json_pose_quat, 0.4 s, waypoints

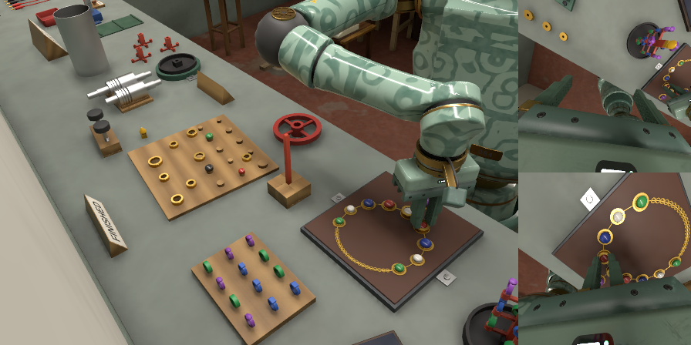R 419 -40 900, 0 0 -100, 69 -72 0, 14. L 458 242 1086, 0 0 -100, 0 -100 0, 110. Base. Camera 944 49 1450, -58 -47 -66, -57 82 -8
{"right": {"position": [0.419, -0.040, 0.900], "rotation": [0.002, 0.928, 0.372, 0.001], "gripper": 0.014}, "left": {"position": [0.458, 0.242, 1.086], "rotation": [0.000, 1.000, 0.000, -0.001], "gripper": 0.110}, "base": [0.000, 0.000, 0.000]}

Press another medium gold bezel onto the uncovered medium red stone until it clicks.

{"right": {"position": [0.419, -0.040, 0.905], "rotation": [0.002, 0.928, 0.372, 0.002]}, "left": {"position": [0.457, 0.242, 1.087]}}
